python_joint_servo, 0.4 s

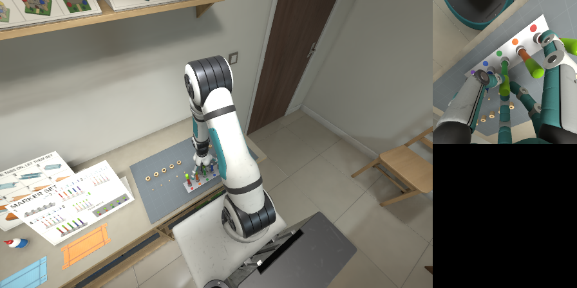R joints 8 39 128 0 13 -8, 441 -52 141, 0 0 -100, 100 0 0, 12, tips 0 -13 146, 89 -29 145, 8 11 146, -9 12 146, -89 -29 146. Torso joints 862. Base. Camera 4 146 1000, 50 -33 -80, -55 -84 0
arm.servo_j([0.138, 0.685, 2.226, 0.006, 0.231, -0.143])
arm.gripper.move(0.012)
arm.move_thumb(0.000, -0.013, 0.146)
arm.move_index(0.089, -0.029, 0.145)
arm.move_middle(0.008, 0.011, 0.146)
arm.move_ring(-0.009, 0.012, 0.146)
arm.move_little(-0.089, -0.029, 0.146)
torso.move(0.862)
base.move(0.000, 0.000, 0.000)

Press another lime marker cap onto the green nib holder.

arm.servo_j([0.136, 0.696, 2.223, 0.005, 0.225, -0.141])
arm.gripper.move(0.000)
arm.move_thumb(0.000, -0.004, 0.141)
arm.move_index(0.090, -0.029, 0.145)
arm.move_middle(0.003, 0.004, 0.141)
arm.move_ring(-0.004, 0.006, 0.141)
arm.move_little(-0.088, -0.029, 0.146)
torso.move(0.861)
